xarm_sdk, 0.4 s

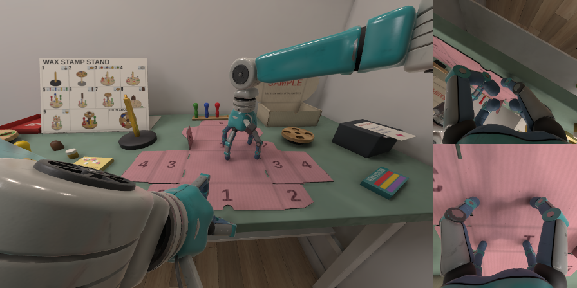R 550 -99 865, 1 1 -100, 71 70 1, 107, tips 0 -61 123, 60 0 123, 0 59 124, -60 0 123. L 326 13 868, 59 -26 -76, -70 30 -65, 6, tips 0 0 123, 19 0 91, 0 -20 91, -19 0 91. Base. Head -3 30. Camera 164 -4 1105, 87 -5 -50, -5 -100 0
right.set_servo_cartesian([549.6, -99.1, 864.6, 179.5, 0.0, 134.7])
right.set_gripper_position(719)
right.move_thumb(0.0, -60.5, 123.4)
right.move_index(60.2, 0.0, 123.4)
right.move_middle(0.0, 59.5, 123.7)
right.move_ring(-60.2, 0.0, 123.3)
left.set_servo_cartesian([325.6, 12.5, 867.6, -139.8, -0.4, -113.2])
left.set_gripper_position(42)
left.move_thumb(0.0, -0.2, 123.2)
left.move_index(18.9, 0.0, 90.8)
left.move_middle(0.0, -19.8, 91.1)
left.move_ring(-19.4, 0.0, 90.7)
base.move(0.0, 0.0, 0.0)
head.move(-3.1, 30.0)

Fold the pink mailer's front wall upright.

right.set_servo_cartesian([546.1, -100.3, 844.0, 179.5, -0.7, 135.6])
right.set_gripper_position(611)
right.move_thumb(0.0, -50.7, 124.3)
right.move_index(46.8, 0.0, 124.2)
right.move_middle(0.0, 46.1, 124.6)
right.move_ring(-45.6, 0.0, 124.3)
left.set_servo_cartesian([327.8, 12.7, 855.7, -139.9, -0.4, -113.2])
left.set_gripper_position(40)
left.move_thumb(0.0, 0.0, 123.3)
left.move_index(19.0, 0.0, 90.7)
left.move_middle(0.0, -19.7, 91.1)
left.move_ring(-19.5, 0.0, 90.6)
